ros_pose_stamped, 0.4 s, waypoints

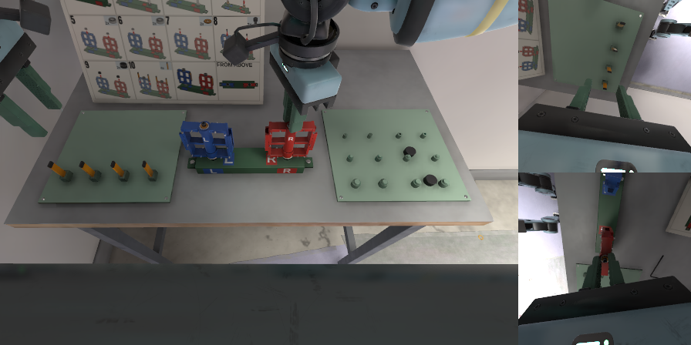R 469 -55 132, 0 0 -100, 94 35 0, 14. L 448 324 165, 0 1 -100, -100 0 0, 45. Base. Head 0 60. Camera 189 0 444, 50 0 -87, 0 -100 0
right_pose: {position: {x: 0.4691, y: -0.0551, z: 0.1320}, orientation: {x: -0.572, y: -0.820, z: -0.001, w: 0.000}}
right_gripper: {position: 0.0143}
left_pose: {position: {x: 0.4479, y: 0.3238, z: 0.1653}, orientation: {x: -0.708, y: 0.706, z: 0.006, w: 0.004}}
left_gripper: {position: 0.0449}
base: {forward: 0.0000, left: 0.0000, turn_left: 0.000}
head: {pan: 0.001, tilt: 1.049}

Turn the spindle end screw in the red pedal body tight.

right_pose: {position: {x: 0.4692, y: -0.0546, z: 0.1318}, orientation: {x: -0.133, y: -0.991, z: -0.002, w: -0.001}}
right_gripper: {position: 0.0137}
left_pose: {position: {x: 0.4479, y: 0.3239, z: 0.1652}, orientation: {x: -0.707, y: 0.708, z: 0.004, w: 0.004}}
base: {forward: -0.0008, left: -0.0001, turn_left: 0.000}
head: {pan: 0.003, tilt: 1.048}
